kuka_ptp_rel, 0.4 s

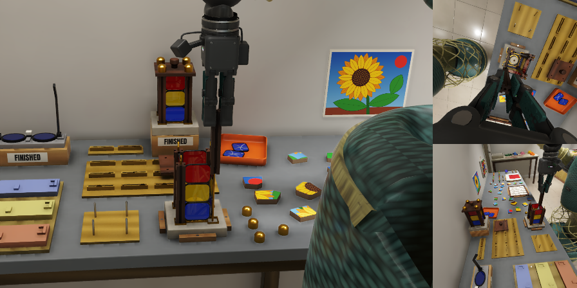R joints 125 11 84 106 124 82 3, 521 194 1044, 0 0 -100, 100 -5 0, 16. Torso joints 481. Base. Camera -481 383 1426, 90 -17 -40, -17 -98 3

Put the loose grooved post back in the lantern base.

PTP_REL {A1 -0.44, A2 -0.07, A3 -0.50, A4 0.55, A5 -0.62, A6 -0.74, A7 0.32}
GRIP(8.0)
